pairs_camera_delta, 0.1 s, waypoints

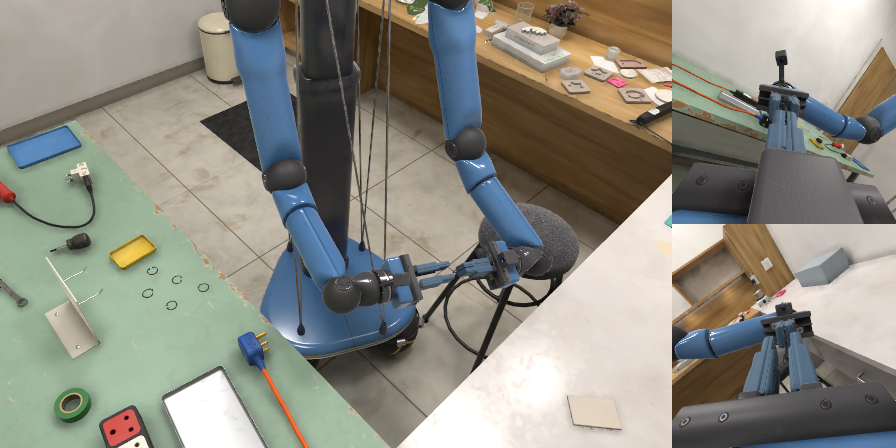R 222 99 1068, 95 -17 28, 26 90 -35, 16. L 269 95 1088, -85 5 -52, -27 -90 35, 1. Base. Camera 1018, 2 -70 -72

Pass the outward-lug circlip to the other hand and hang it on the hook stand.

R: position x=+14 y=-1 z=+4 rotation rx=+0.3 ry=+0.1 rz=+0.6 | L: position x=+0 y=+0 z=+0 grip=-1 | base forward=+0 left=+0 turn_left=+0.0
